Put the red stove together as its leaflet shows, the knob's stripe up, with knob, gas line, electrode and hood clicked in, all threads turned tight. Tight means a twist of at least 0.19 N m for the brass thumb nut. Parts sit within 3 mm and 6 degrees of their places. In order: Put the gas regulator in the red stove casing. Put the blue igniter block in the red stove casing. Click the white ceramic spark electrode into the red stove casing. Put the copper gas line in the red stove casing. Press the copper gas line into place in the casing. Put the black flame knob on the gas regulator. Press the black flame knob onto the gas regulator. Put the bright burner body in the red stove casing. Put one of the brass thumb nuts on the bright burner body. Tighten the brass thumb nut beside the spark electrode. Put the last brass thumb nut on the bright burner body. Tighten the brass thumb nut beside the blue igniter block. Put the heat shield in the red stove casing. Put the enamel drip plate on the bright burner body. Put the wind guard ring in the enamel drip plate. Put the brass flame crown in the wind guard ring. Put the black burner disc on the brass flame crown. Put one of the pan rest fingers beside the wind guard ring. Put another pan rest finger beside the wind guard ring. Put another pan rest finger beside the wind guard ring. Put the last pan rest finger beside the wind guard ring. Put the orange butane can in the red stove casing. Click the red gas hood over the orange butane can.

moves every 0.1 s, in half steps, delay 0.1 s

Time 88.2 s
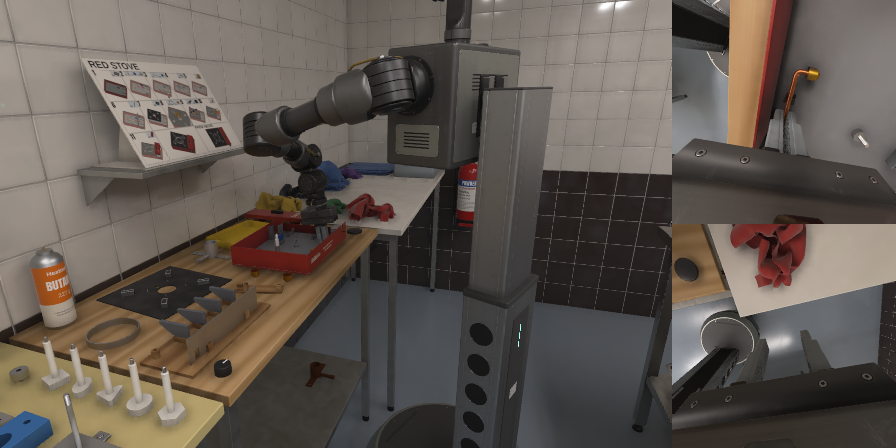C519 R576573661493599515534488593045e632481672 L488629575515599494407516534005e450532533

L499504498
L499508498
L499508498
L499508498
hold
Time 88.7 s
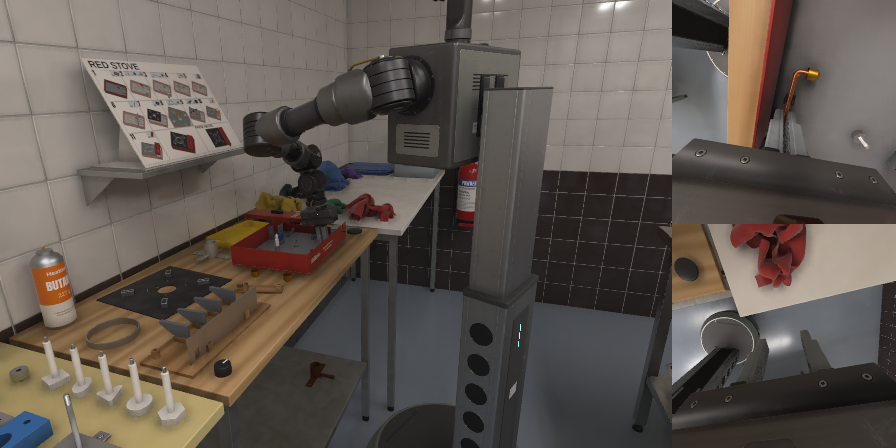C519 R576573660492599515534488593045e632481672 L488629575515599494407516534005e450533533

hold
hold
L499506498498500501500
hold
L500500500500500500500
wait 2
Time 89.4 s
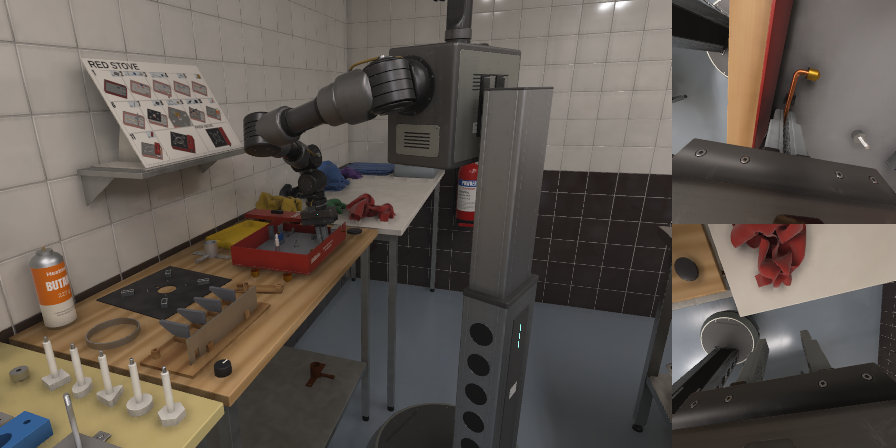C519 R576573660493599515534488593045e632481672 L488629575515599494407516534005e450533533

hold
hold
L500500500500500500510
L498500501500500500508
hold
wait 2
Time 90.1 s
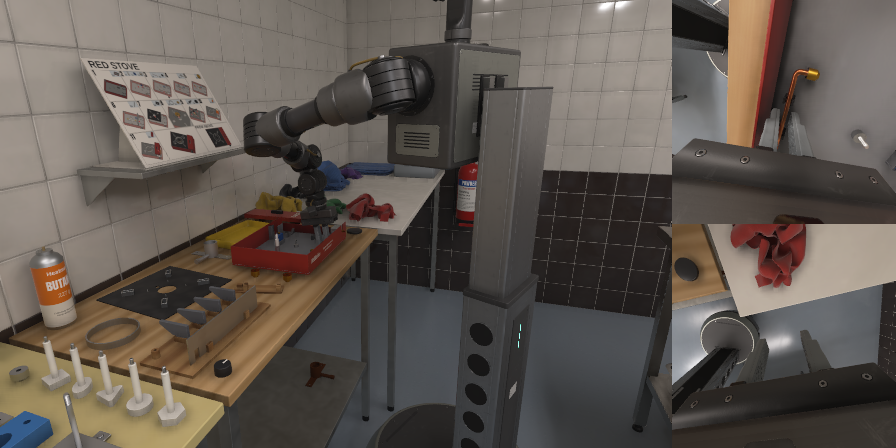C519 R576573660493599515534488593045e632481672 L487629575515599494407516534013e450533533

L500496500
L500492500
L498488501
L498488501
L498488501
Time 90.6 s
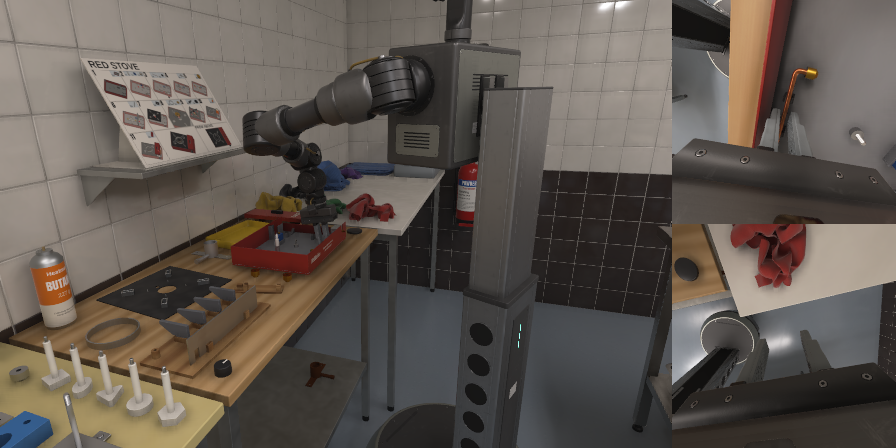C519 R576573660493599515534488593045e632481672 L487627576515599494407516534013e450532533

L498486501
L496490501
L492496502
L488500503
L489502505
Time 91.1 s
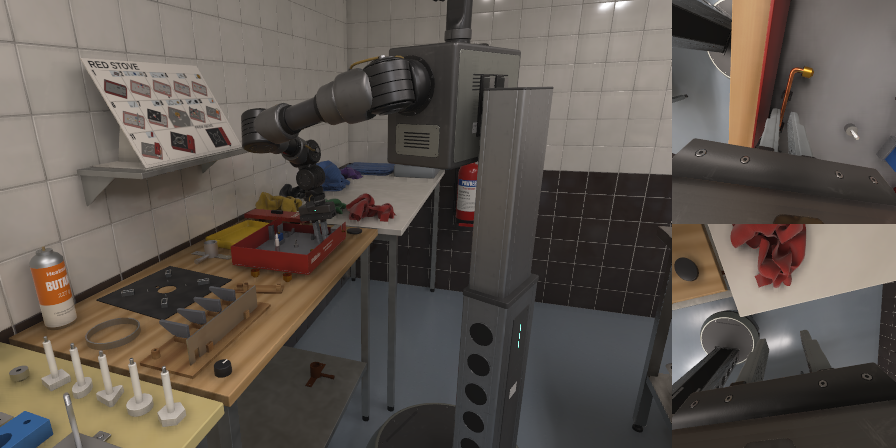C519 R576573660493599515534488593045e632481672 L486625576515599494407516534013e449530533

L493504504
L496506501
L498508501
L500508500
L502508499
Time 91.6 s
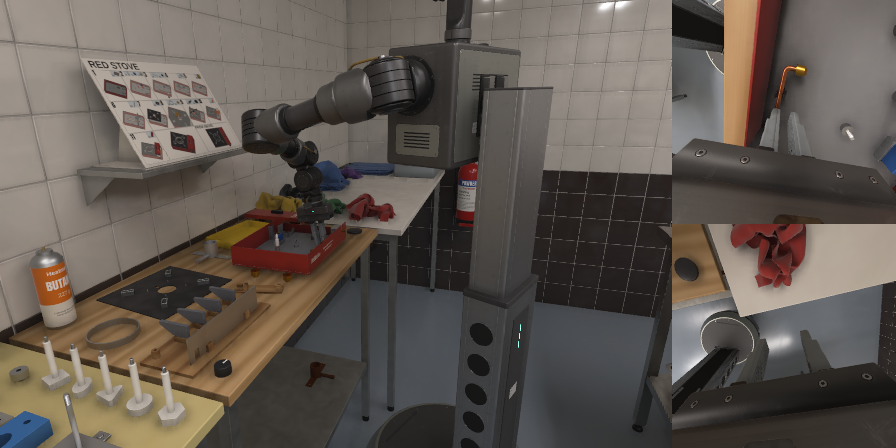C519 R576573660493599515534488593045e632481672 L484627577515599494407516534013e449531533

L499508498
L499510498
L499512498
L499514498
hold
L501516498
L499518498
L499520498
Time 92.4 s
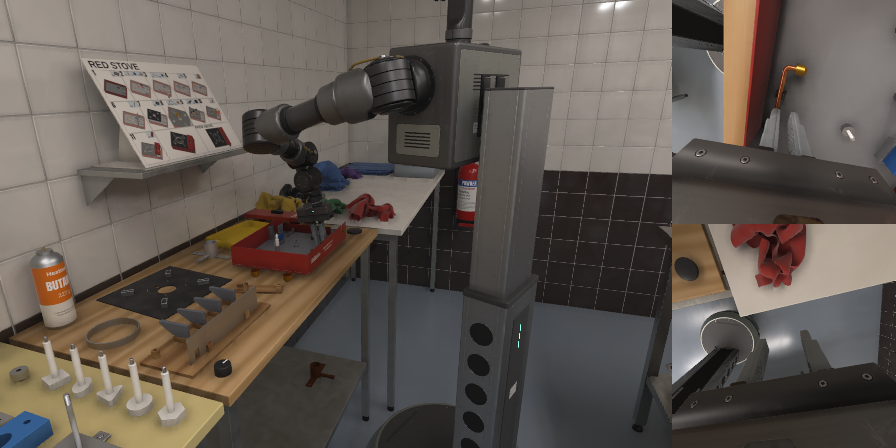C519 R576573660492599515534488593045e632481672 L484627577516599494407517534013e449531533

L499522498
L501522498
L501524498
L501526498
L501528498
L499502502500500500500
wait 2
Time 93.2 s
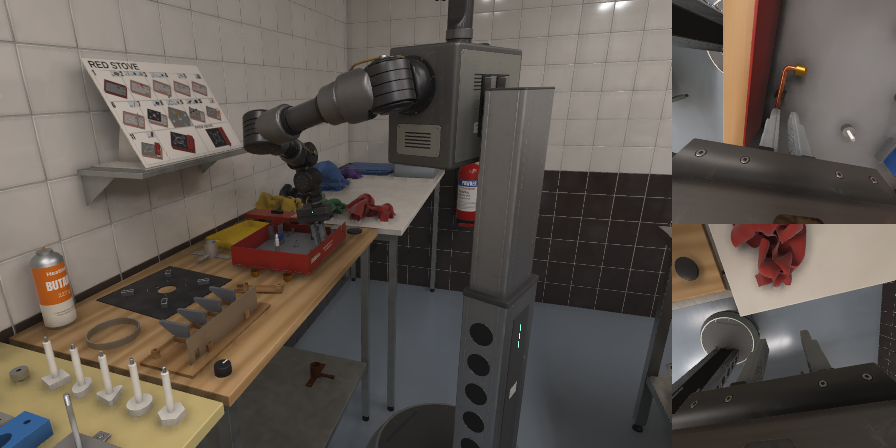C519 R576573660492599515534488593045e632481672 L484627577516598494408518534013e449531533

hold
hold
hold
hold
L499498498
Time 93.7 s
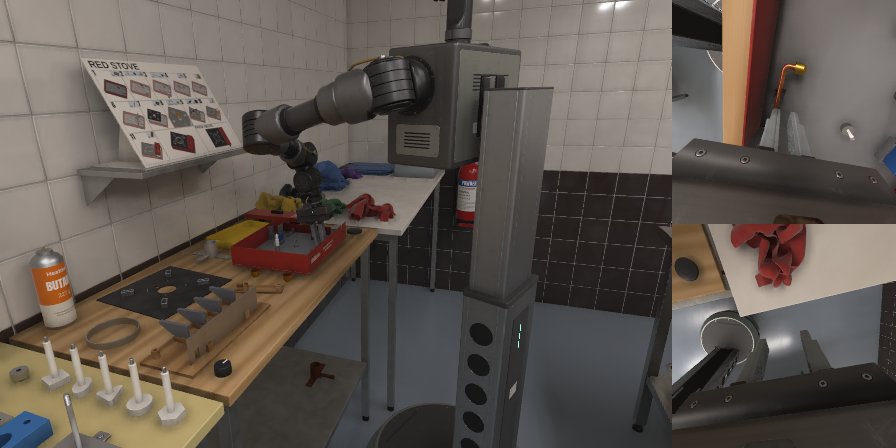C519 R576573660492599515534488593045e632481672 L484627577516599494407517534012e449531533

L499478498
L496454495
L483438476501502502500
L467438449502502506500
L449442420504502507500e452452422
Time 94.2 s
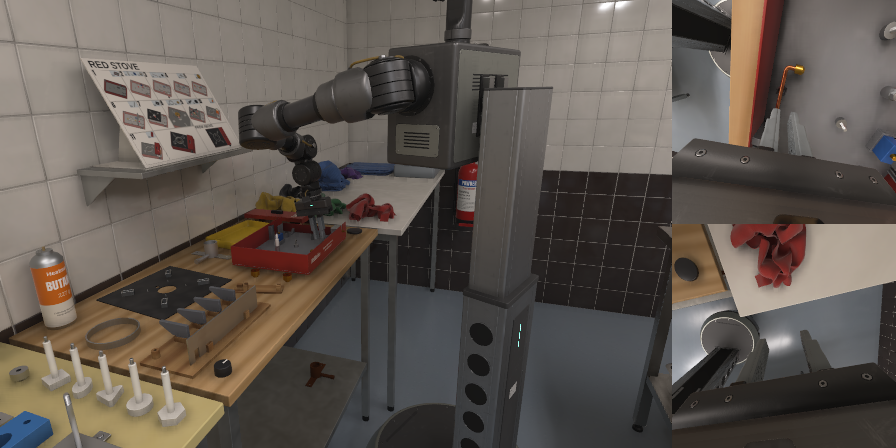C519 R576573661492599515534488593045e632481672 L482618574515599494408516535013e445525528

L438446403505502511500e448430406
L434452394505504511500e454430399
L431454392506504515500e461440386
L430456395507502517500
L429458397508500521500
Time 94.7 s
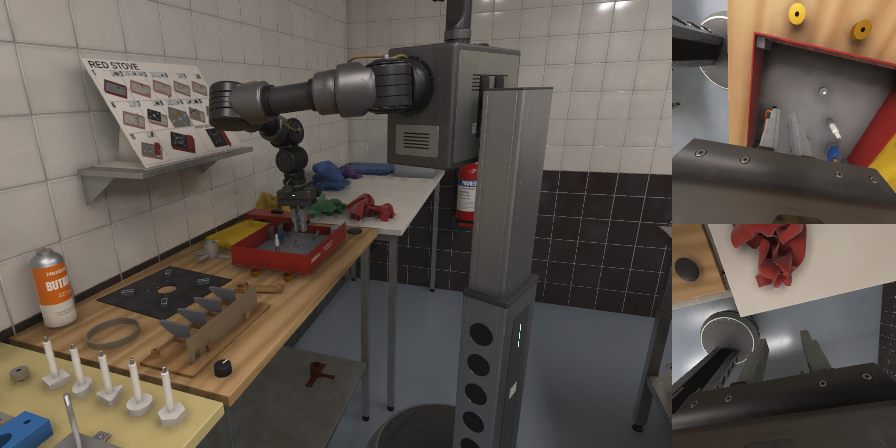C519 R576573660493599515534488593045e632481672 L467606550504600499407504537013e434510501

L430460403508498521500
L434462410507496519500
L442466423506496515500
L451472433504496514500e507480411
L460476445503498512500e509482427
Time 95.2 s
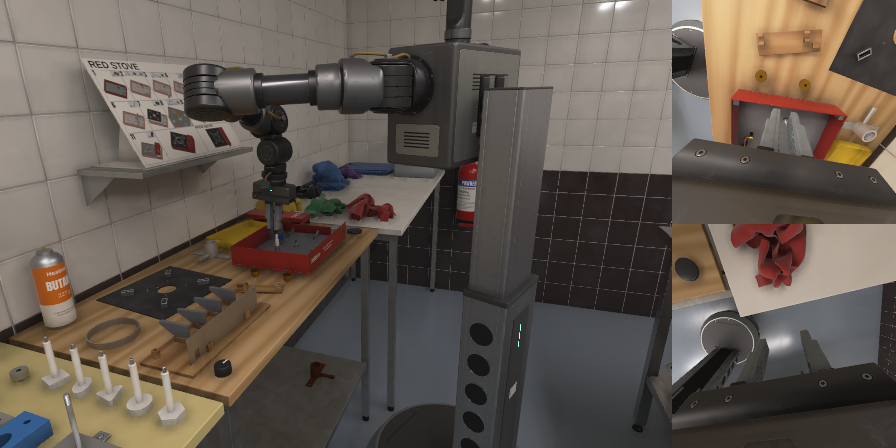C519 R576573660493599515534488593045e632481672 L451596528489599506407488535013e434504473

L468482457502498508500
L482490474
hold
hold
hold
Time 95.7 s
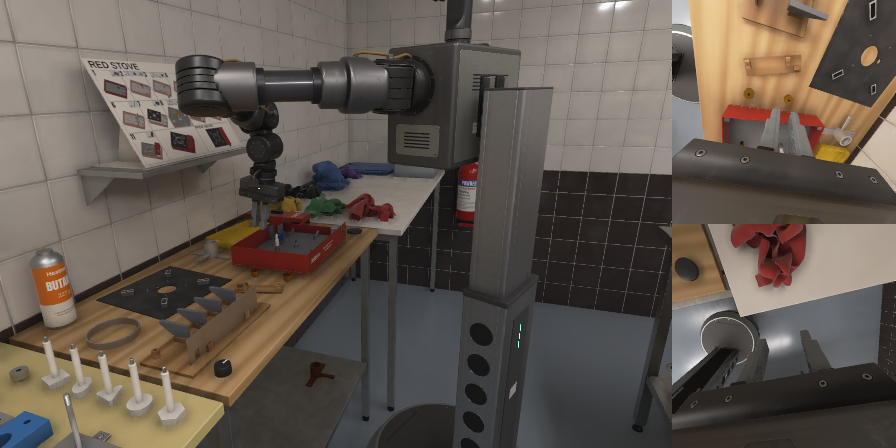C519 R576573660493599515534488593045e632481672 L446593520484599507407483534013e435503464

hold
L500500500
B500500502
B500500506
B500500513
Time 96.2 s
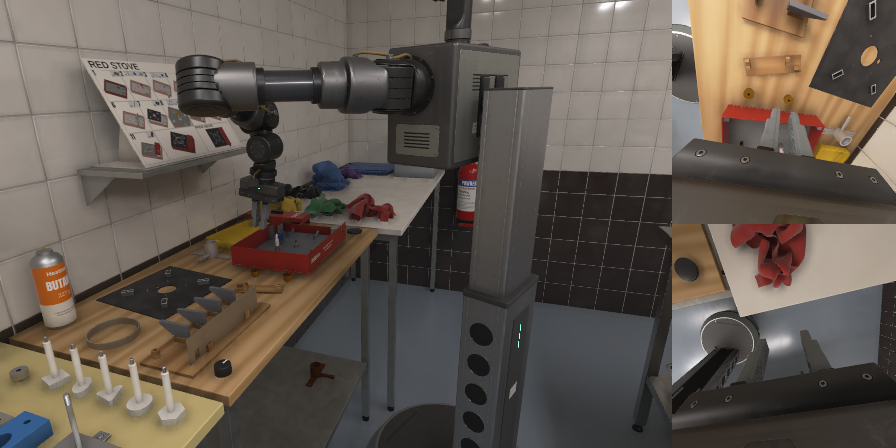C519 R575573660492599515534488593045e631481672 L446593520484599507407483533013e436503463

B500500521
R498500499 L499500498 B500500529
B500500535
B500500541
L499500498 B500500548
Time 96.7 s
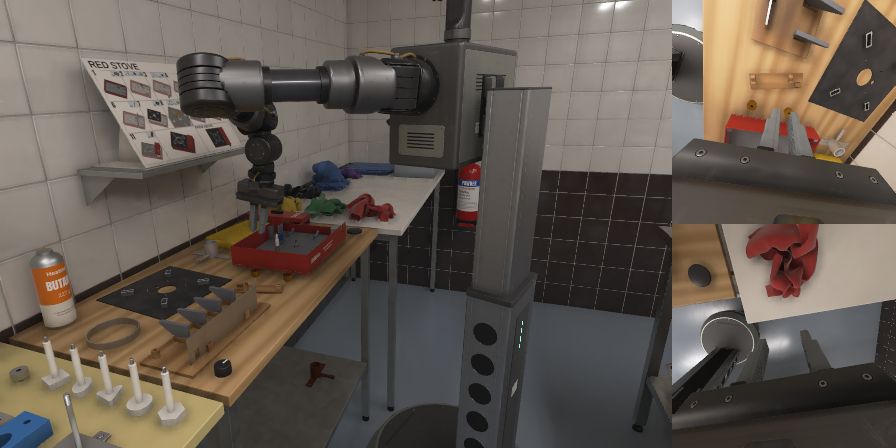C519 R562573659491599515525488596045e614481676 L446593507484599505405483525013e443503448

B500500554
B500500560
R498500499 L499500498 B500500565
B500500570
L501500498 B500500575
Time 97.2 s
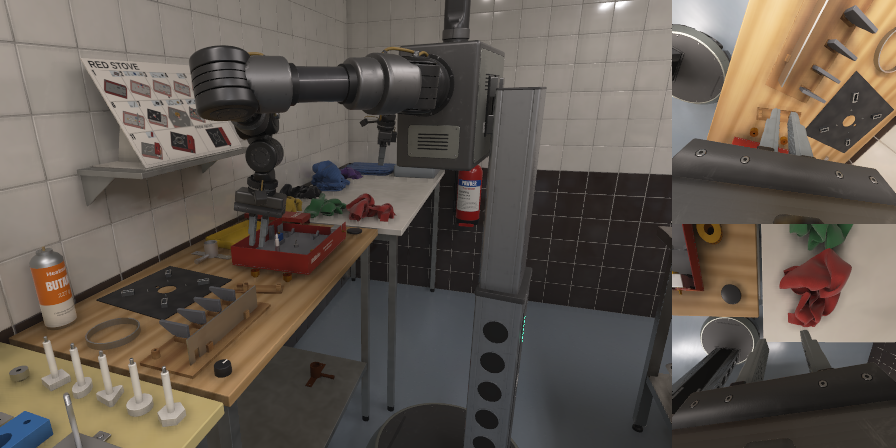C519 R534573651488599512504488599045e580481679 L452593479483599502402483504013e462503418

B500500578
B500500580
B500500585
B500500586
B500500588
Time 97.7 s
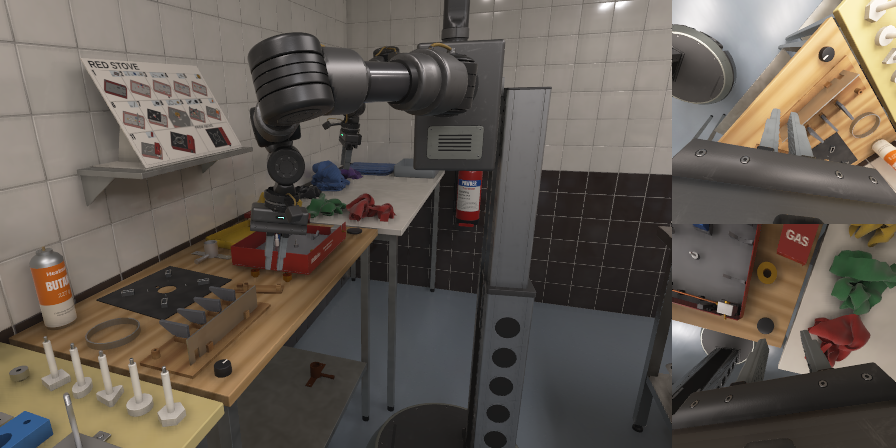C519 R499573631485599509476488596045e535481671 L470593443483599497404483476013e497503387

B500500590
B500500589
B500500589
B500500588
L502500499498500501500 B500500587
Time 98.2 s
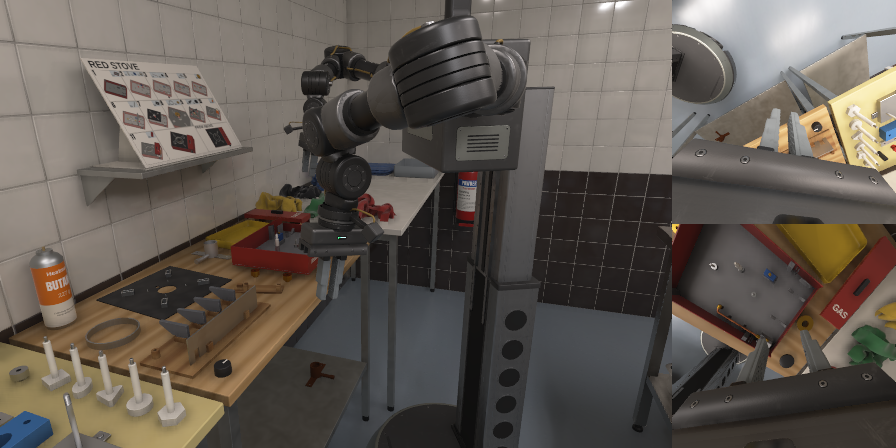C519 R469573599483599504447488584045e490481647 L501593410485599492417483447013e544503367

B500500586
B500500583
B500500579
B500500575
B500500572
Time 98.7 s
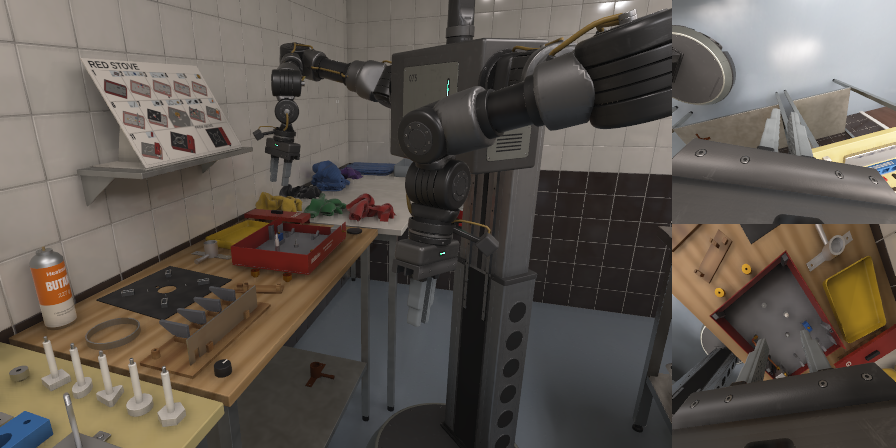C519 R451573561483599499425488565045e458481614 L537593391488598487436483425013e591503361

L498498501 B500500566
B500500562
B500500556
B500500550
B500500543
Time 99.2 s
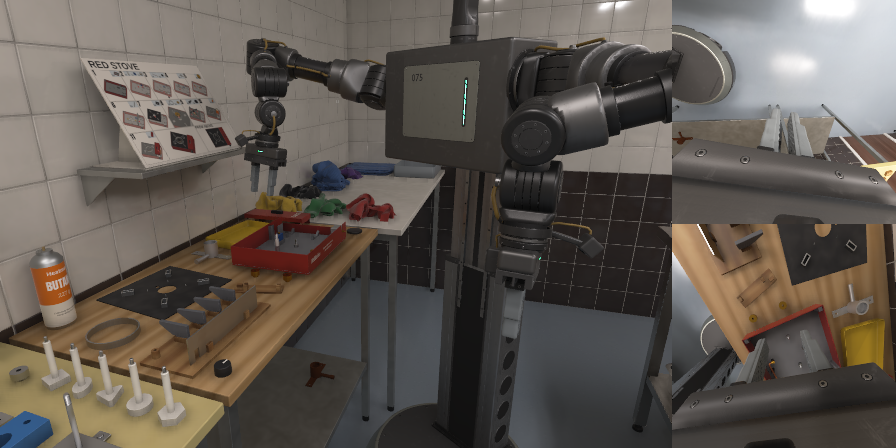C519 R446573530484599495412488546045e441481585 L567593383491598485454482413013e624503366

L499500502 B500500536
R499500504 B500500530
B500500523
B500500516
R501500502 L498500501 B500500509
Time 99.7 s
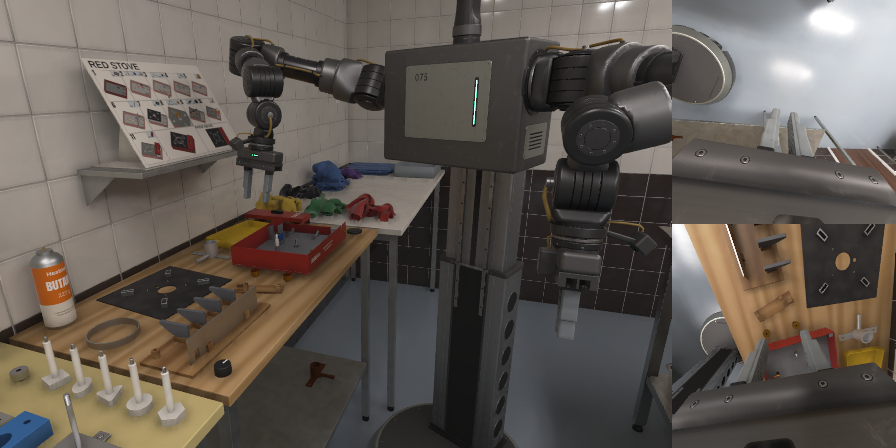C519 R446573515484599493407488536045e435481571 L583593382493598484464482408013e639503371

hold
hold
hold
R500504500 L500504500
R500518500e500518500 L500518500e500518500
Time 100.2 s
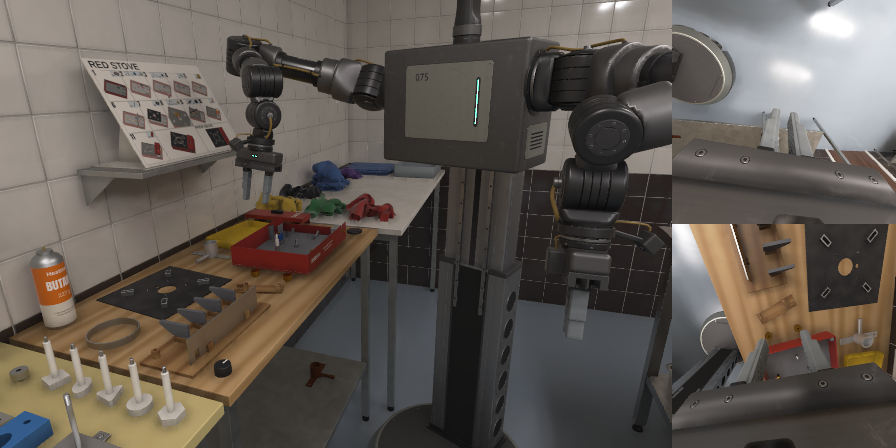C519 R446573514485599493407488535045e435481570 L584593382493598484465482408013e640503371

R500536500e500536500 L500536500e500536500
R500548500e500548500 L500548500e500548500
R500548500e500548500 L500546500e500546500
R500540500e500542500 L500540500e502542499
R501524502e501526502 L500524500e502526499
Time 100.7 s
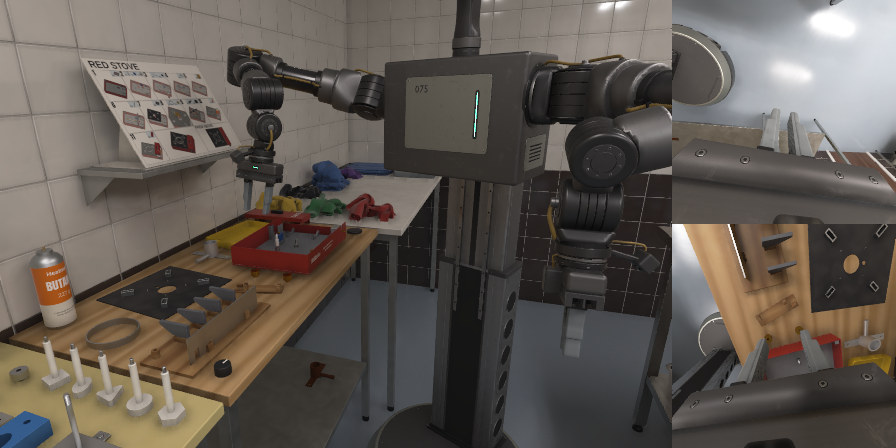C519 R446583514485599493407488535045e435491570 L584603382493598484465482408013e640513371

hold
hold
hold
R499500498 L502500501
hold
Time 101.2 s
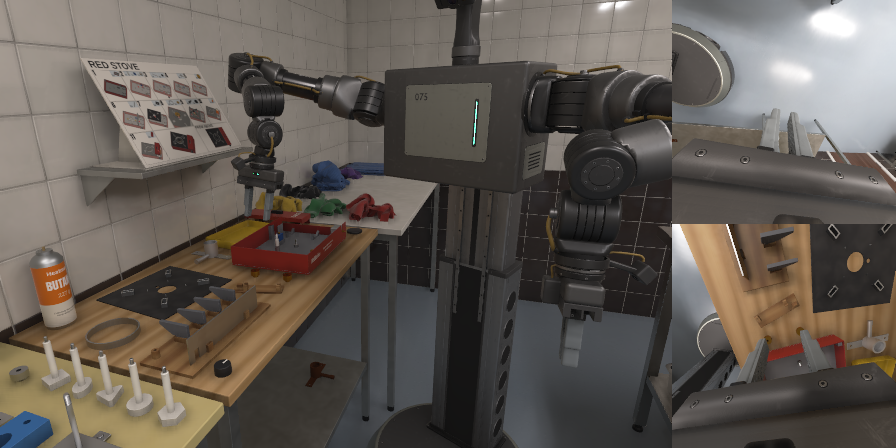C519 R446585514485599493407488535045e435492570 L584605382493598484465482408013e640514371

R501504489498502501509
R500516463493506506500 L500500500
R500530430489512511500
R499540399483518515500
R501544380478522518500
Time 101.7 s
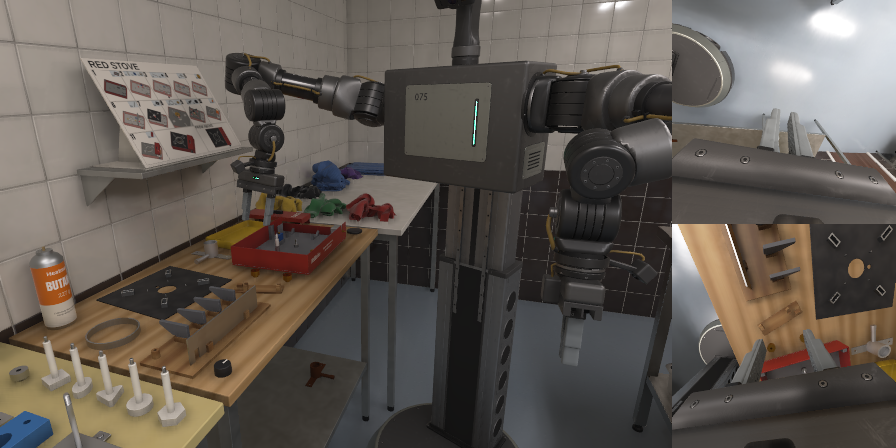C519 R446588505479597489410486541054e433494556 L584604383493598484465482408013e640514371

R502544371474524519500
R505542366471524522500e517532348 L500500500
R505544366470524520500e530538345
R505546366470522520500
R504548368470522519500
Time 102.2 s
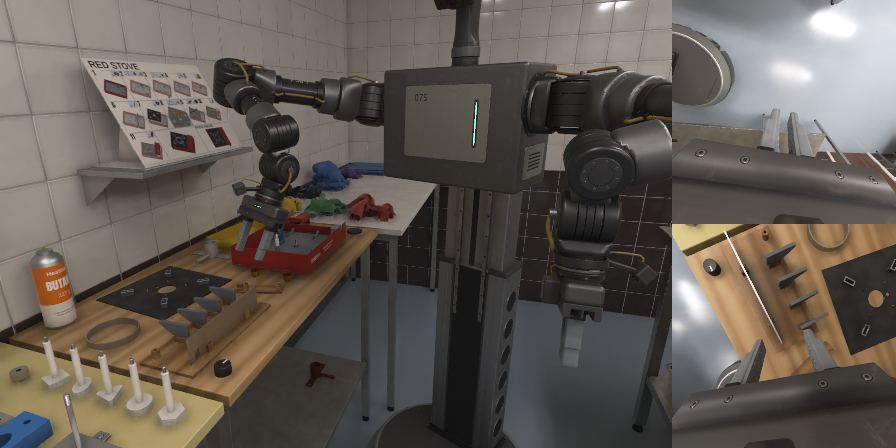C519 R446600473460588475423483561054e438503520 L584605382493598484465482408013e640514371

R502552369470520519500
R498556370471520516500 L500500500
R495558373471518514500
R491558384472516512500
R491556397474514511500e550568441
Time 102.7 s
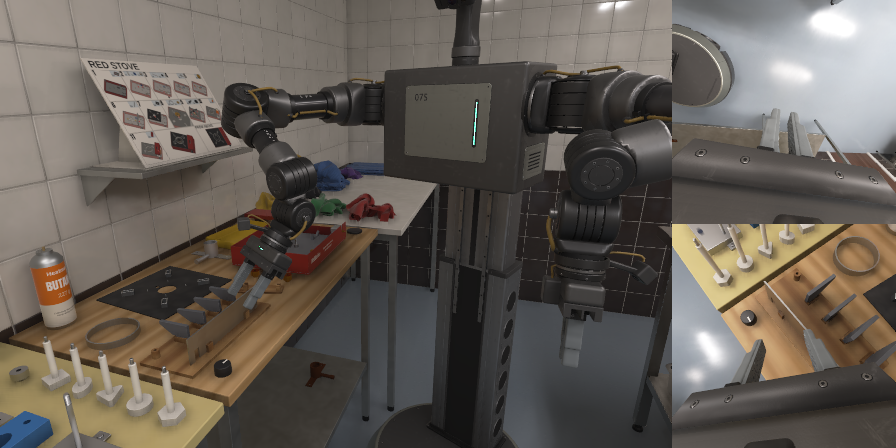C519 R446613441444575464437490577054e450522496 L584605382493598484465482408013e640514371

R490550411477512508500
R490546426481508507500
R491540442486506504500e527554484
R490534461490504503500e515546496
R491518482e505528503
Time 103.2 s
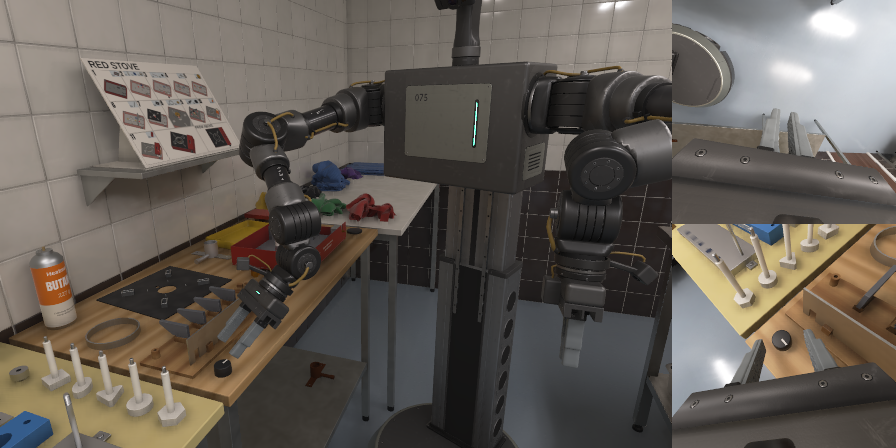C519 R444625422437566458444499583054e459536489 L584605382493598484465482408013e640514371

hold
hold
hold
R494514500499498502500
R489526499499496502500e498518509
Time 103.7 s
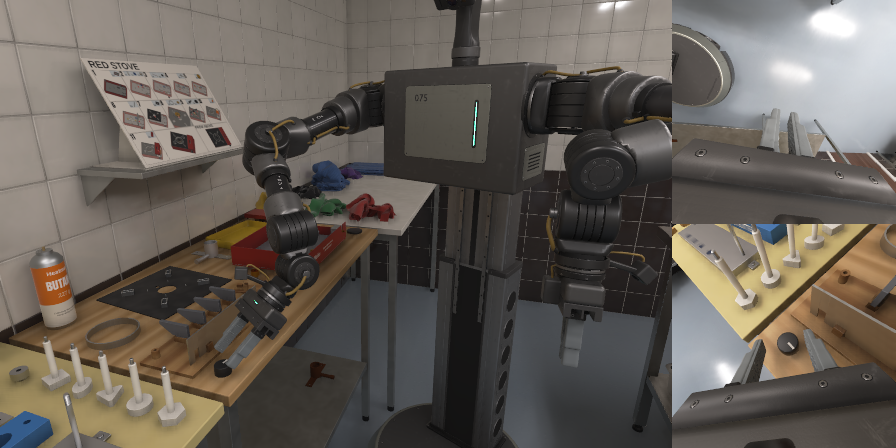C519 R443627421437565457444500583054e459537489 L584605382493598484465482408013e640514371

R489530499e497526513
R489522499e497522511 L498500501
R494514500e498514507
hold
hold
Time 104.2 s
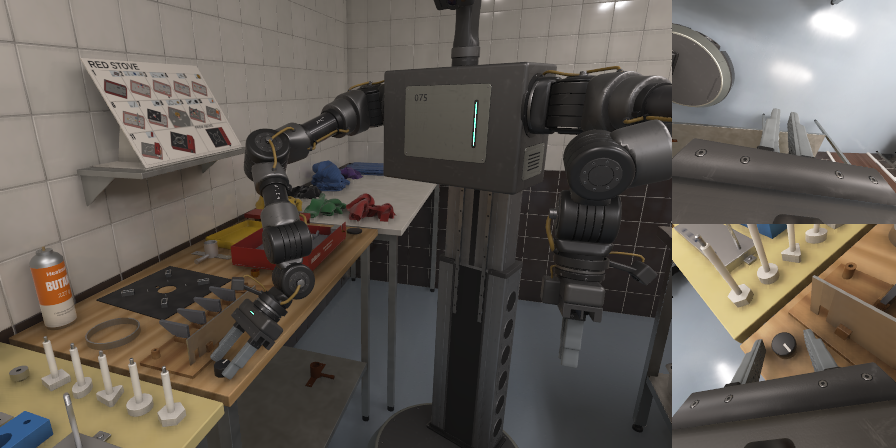C519 R441632420437564456443500582054e459542491 L584605382493598484465482408013e640515371

hold
hold
R500500500500500500460
R500500500500500500460
R500498500500500500460
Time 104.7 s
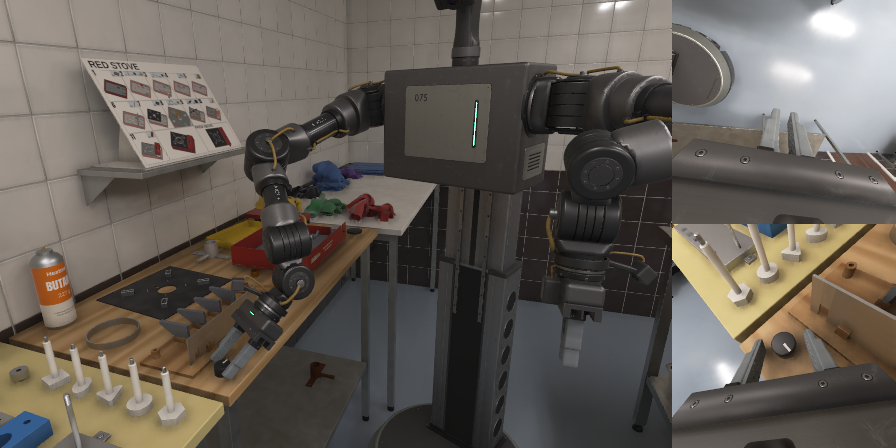C519 R441632420437564456443500582046e459542491 L584605382493598484465482408013e640515371

R500498500500500500460
R500498500500500500467
hold
R502490501502498501500
R503472503507494502500
R508462506514484507500
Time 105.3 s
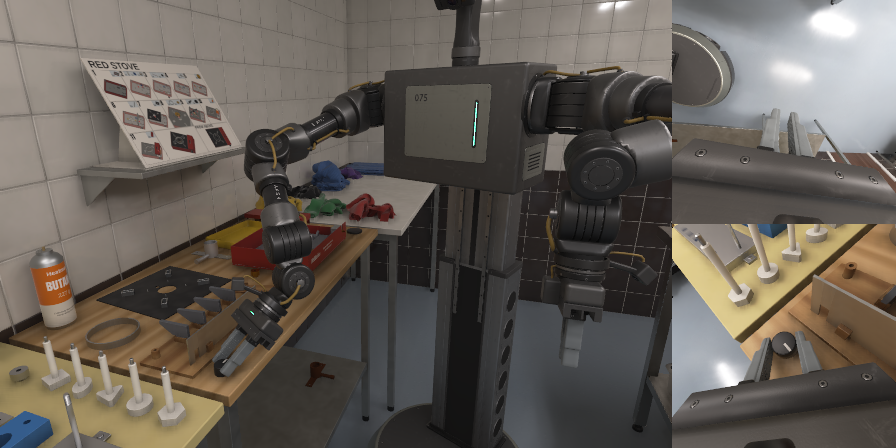C519 R441631420437564456442499581032e458540491 L584605382493598484465482408013e640515371

R514466513526470514500
R519474518536460519500e488464501
R522478519541454522500e484472509
R524480520544450523500e488474508
R524480520542448524500e486472508
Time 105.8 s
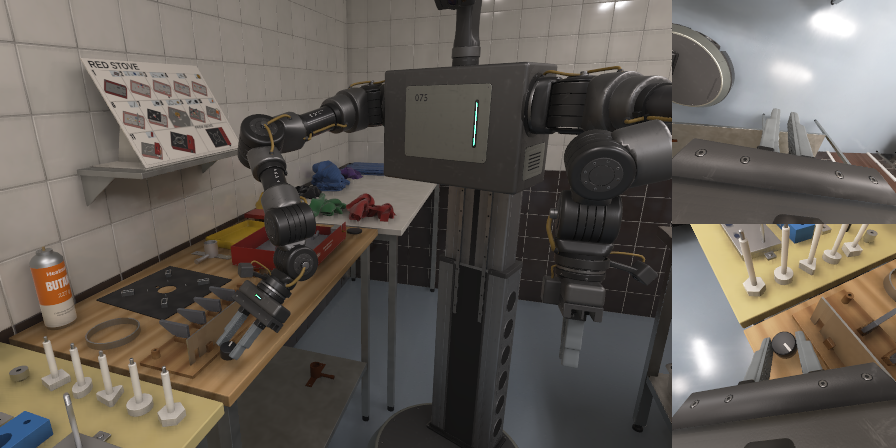C519 R445624424441567455423471557032e455531492 L584605382493598484465482408013e640514371

R525482524542446524500e486472510
R525482524540446524500e484482517
R527482524539446523500e485478514
R529484523537444523500e488482516
R529484523537444523500e489472507
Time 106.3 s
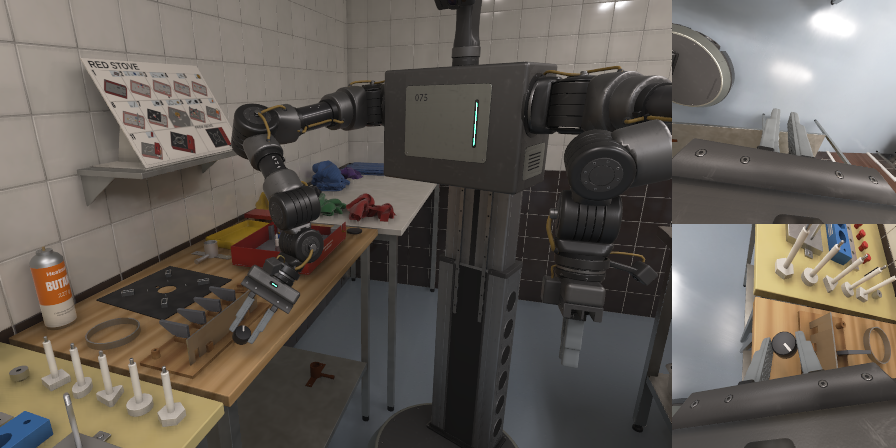C519 R452619429448572453418443504032e452525495 L584605382493598484465482408013e640514371

R528486528536444525500e487482512
R530484527536442525500e490478509
R531486529533442524500e489480513
R533484528532442525500e487484514
R535484528530442525500e491478506
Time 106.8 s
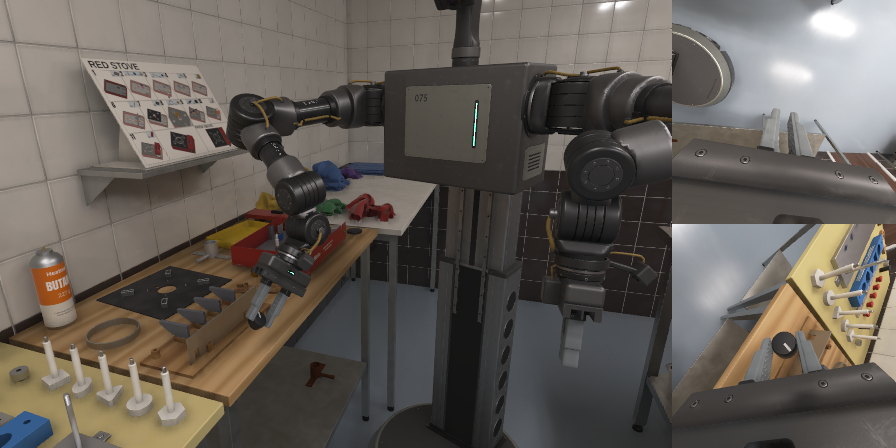C519 R459615436456576452443435450032e449521498 L584605382493598484465482408013e640514371

R537486529530440525500e490484509
R537486531530440525500e492484508
R537484536528440526500e492482510
R539482535526440526500e500474500
R541482537524440527500e495490505
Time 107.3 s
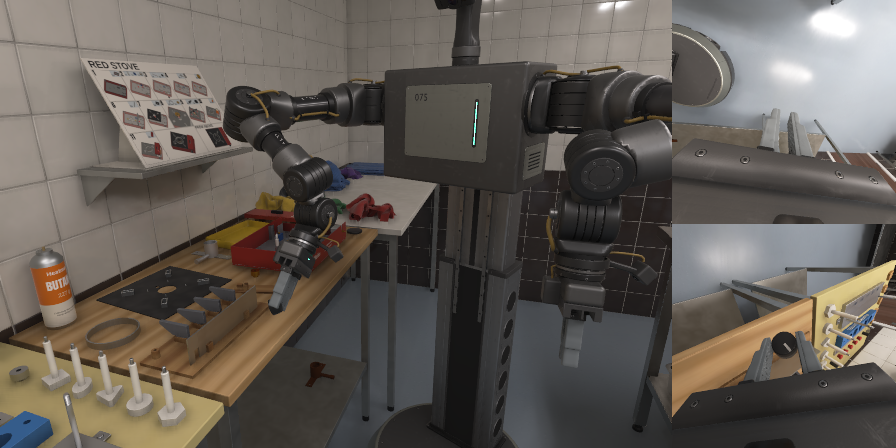C519 R469611444464579450492444417032e448516499 L584605382493598484465482408013e640514371

R543482536522438529500e496494501
R542482538522438529500
R541482537520438530500
R540482535520440528500
R538484533518446526500
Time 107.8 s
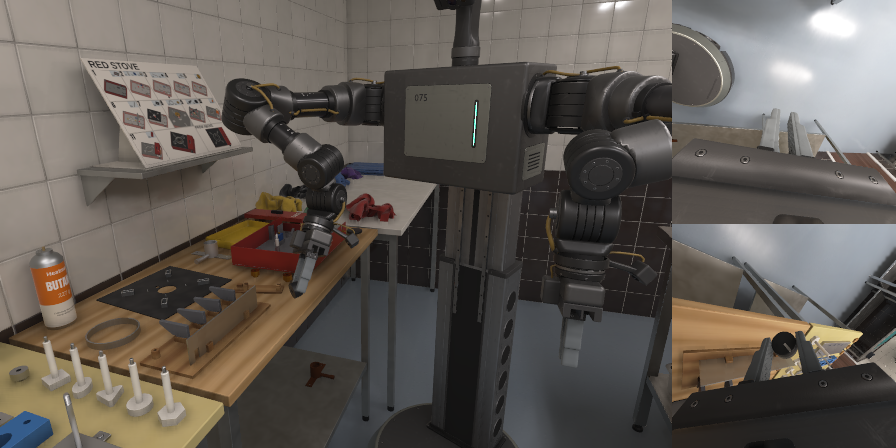C519 R479607453472580448549465420032e448512498 L584605382493598484465482408013e640515371

R535486530515450525500
R530488525512456522500
R522490519509464518500
R517492516508470512500
R511496511506480509500
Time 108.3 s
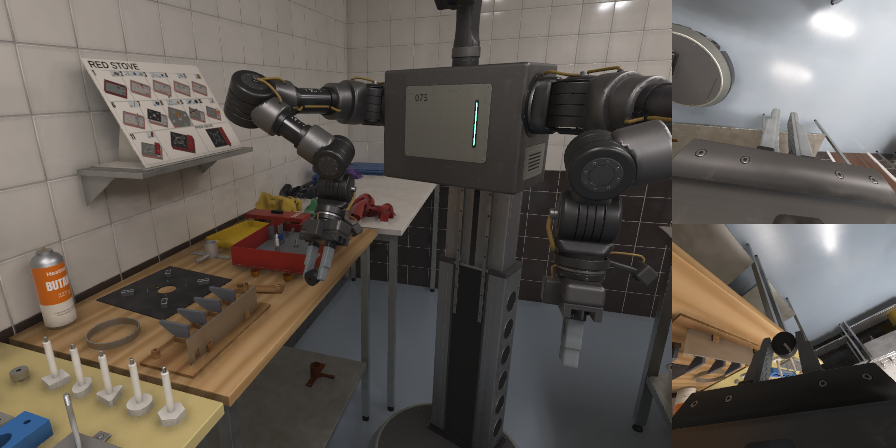C519 R486604459477581447580486442032e451509495 L584605382493598484465482408013e640515371

hold
R502500501501498502500
hold
hold
hold
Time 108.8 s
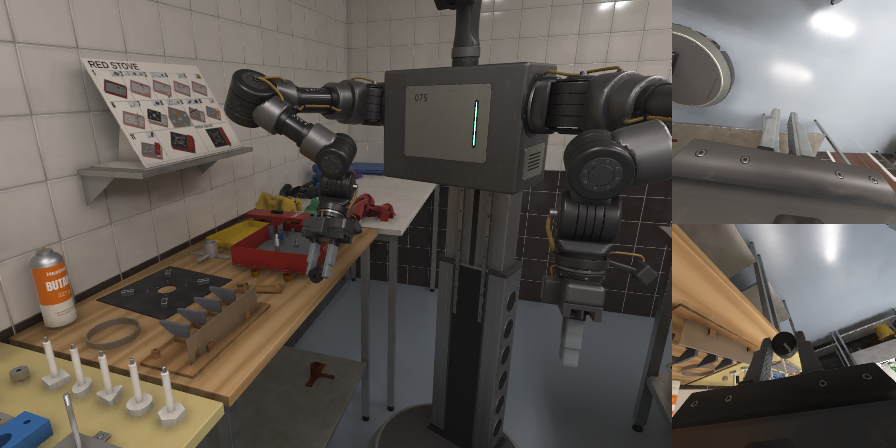C519 R488603460478582447585489448032e452509494 L584605382493598484465482408013e640515371

R498498501 B500500497
B500500491
B500500482
B500500475
R499502502 L496498501 B500500467
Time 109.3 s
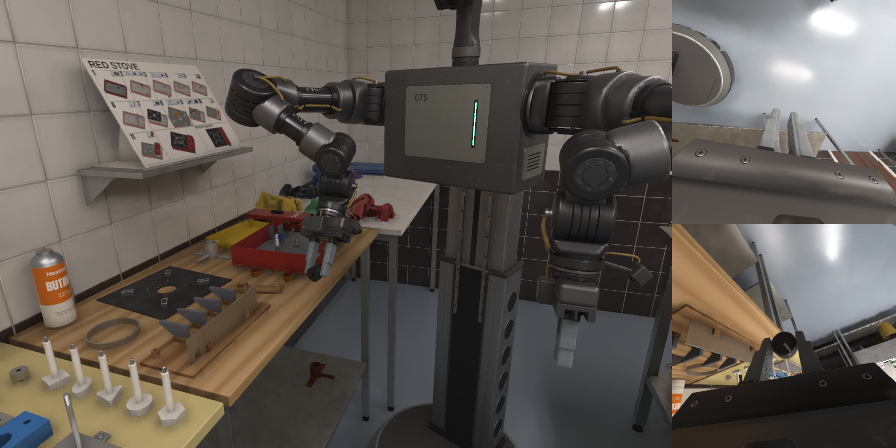C519 R486603463476582448583489445032e450509500 L580605382493598484462482409013e634515369

B500500460
R499500502 B500500453
L499500502 B500500448
B500500442
B500500437
